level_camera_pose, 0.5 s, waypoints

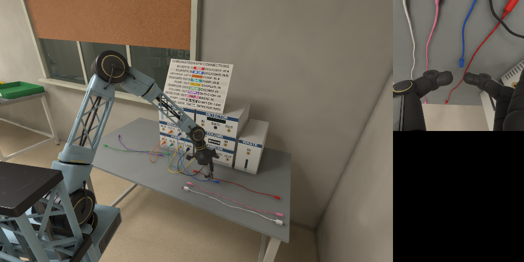R 114 699 870, 37 93 2, 14 -8 99, 18, tips 0 -22 157, 30 124 158, 0 19 160, -30 125 157. Base. Camera 774, 2 45 89, 100 -4 0
R529675468537593502514492599018t500500500i500500500m500500500r500500500 B500500500

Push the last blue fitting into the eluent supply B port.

R533679472539592500519492598018i500502498r500501500
